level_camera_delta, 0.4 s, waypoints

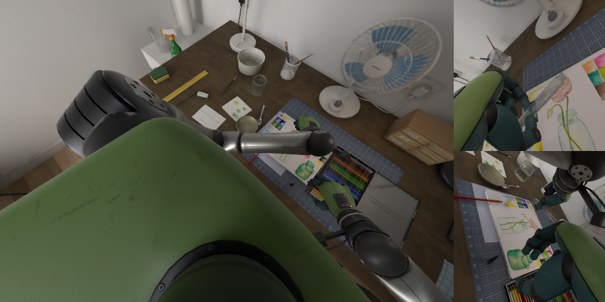R 298 531 56, 8 98 18, -7 -17 98, 34, tips 15 22 124, 24 71 125, 6 71 125, -10 40 66, -21 39 59. L 299 562 296, -10 97 20, -48 13 -87, 3, tips 18 -34 106, 19 -57 108, 6 -45 62, -10 -43 56, -22 -42 51. Camera 675, 0 93 36, 100 0 0

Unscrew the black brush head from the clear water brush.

R515475472514499495499t500501500r500500500l500500500 L487514499496486512497t501489494i502510495m500500500r500500500l500500500
